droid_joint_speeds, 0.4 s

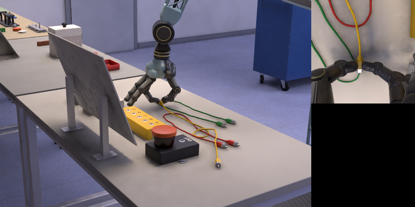R joints -19 67 -9 91 23 20 -12, 747 148 23, 6 0 -100, 99 10 6, 7, tips 0 -24 158, 30 118 162, 0 7 161, -30 118 162. Torso joints 714. Camera 1031 1958 647, -14 -94 -33, -99 15 0

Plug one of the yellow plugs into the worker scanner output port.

[0.00, -0.03, 0.00, 0.02, 0.00, 0.01, 0.00, 1.00, 0.000, 0.003, 0.000, 0.000, -0.006, 0.007, 0.000, -0.009, -0.005, 0.000, -0.009, 0.007, 0.000]
